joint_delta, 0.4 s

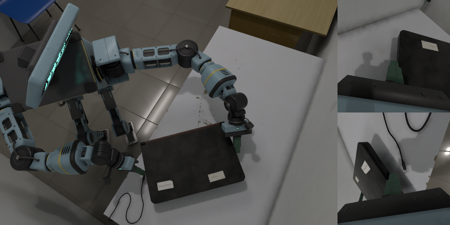R joints 120 -11 -81 71 -116 62 115, 560 247 813, 34 52 -79, -40 -68 -62, 0. L joints 124 85 -90 70 -62 47 -32, 586 663 818, 71 -15 -69, -12 -99 9, 0. Torso joints 242. Camera 827 386 1807, -45 4 -89, 27 96 -9

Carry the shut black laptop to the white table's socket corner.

R466477487431418418551500 L491394465378591487427500 T502
